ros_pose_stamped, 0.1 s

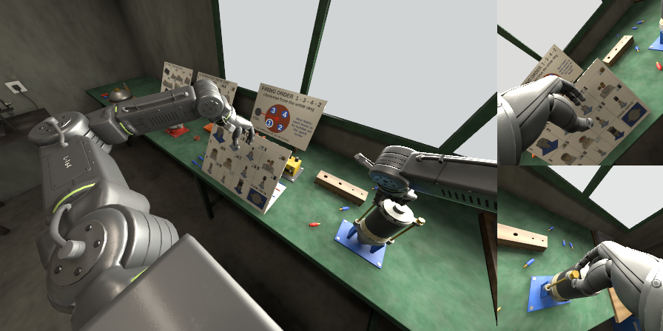R 577 -70 245, 0 0 -100, 82 -58 0, 5, tips 10 27 104, 15 53 105, 5 37 53, -9 36 47, -18 35 43. L 454 357 317, 0 0 -100, -98 18 0, 33, tips 12 -16 105, 20 -62 105, 5 -63 106, -8 -34 55, -18 -33 50. Base. Camera 117 54 664, 55 45 -71, 64 -77 0
right_pose: {position: {x: 0.5772, y: -0.0702, z: 0.2451}, orientation: {x: -0.888, y: -0.459, z: -0.001, w: 0.000}}
right_gripper: {position: 0.0053}
right_thumb: {thumb_x: 0.0096, thumb_y: 0.0273, thumb_z: 0.1038}
right_index: {index_x: 0.0155, index_y: 0.0531, index_z: 0.1054}
right_middle: {middle_x: 0.0054, middle_y: 0.0373, middle_z: 0.0529}
right_ring: {ring_x: -0.0087, ring_y: 0.0358, ring_z: 0.0471}
right_little: {little_x: -0.0181, little_y: 0.0348, little_z: 0.0427}
left_pose: {position: {x: 0.4538, y: 0.3572, z: 0.3174}, orientation: {x: 0.642, y: -0.767, z: 0.001, w: 0.002}}
left_gripper: {position: 0.0334}
left_thumb: {thumb_x: 0.0124, thumb_y: -0.0163, thumb_z: 0.1047}
left_index: {index_x: 0.0197, index_y: -0.0619, index_z: 0.1052}
left_middle: {middle_x: 0.0049, middle_y: -0.0627, middle_z: 0.1056}
left_ring: {ring_x: -0.0081, ring_y: -0.0338, ring_z: 0.0551}
left_little: {little_x: -0.0182, little_y: -0.0330, little_z: 0.0503}
base: {forward: 0.0000, left: 0.0000, turn_left: 0.000}

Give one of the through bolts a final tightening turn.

right_pose: {position: {x: 0.5767, y: -0.0704, z: 0.2444}, orientation: {x: -0.886, y: -0.463, z: -0.001, w: 0.000}}
right_gripper: {position: 0.0070}
right_thumb: {thumb_x: 0.0096, thumb_y: 0.0268, thumb_z: 0.1038}
right_index: {index_x: 0.0156, index_y: 0.0543, index_z: 0.1044}
right_middle: {middle_x: 0.0054, middle_y: 0.0373, middle_z: 0.0533}
right_ring: {ring_x: -0.0084, ring_y: 0.0355, ring_z: 0.0472}
right_little: {little_x: -0.0177, little_y: 0.0344, little_z: 0.0431}
left_pose: {position: {x: 0.4539, y: 0.3573, z: 0.3173}, orientation: {x: 0.642, y: -0.766, z: 0.000, w: 0.002}}
left_gripper: {position: 0.0339}
left_thumb: {thumb_x: 0.0123, thumb_y: -0.0163, thumb_z: 0.1047}
left_index: {index_x: 0.0196, index_y: -0.0618, index_z: 0.1052}
left_ring: {ring_x: -0.0081, ring_y: -0.0335, ring_z: 0.0546}
left_little: {little_x: -0.0180, little_y: -0.0330, little_z: 0.0504}
base: {forward: 0.0001, left: 0.0001, turn_left: 0.000}
